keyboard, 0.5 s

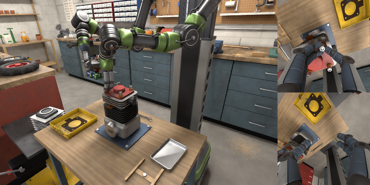R -281 239 834, 0 100 0, -28 0 96, 70, tips 0 -45 145, 12 43 147, -12 43 146. L -160 297 681, -8 100 -4, -43 0 90, 2, tips 0 9 144, 12 -12 147, -12 -7 146. Base. Camera 549, -2 44 90, 100 4 0

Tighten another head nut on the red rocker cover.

L> a1 q9 l1 z7 thumb 0 20 8 index 0 -22 8 middle 0 -18 8
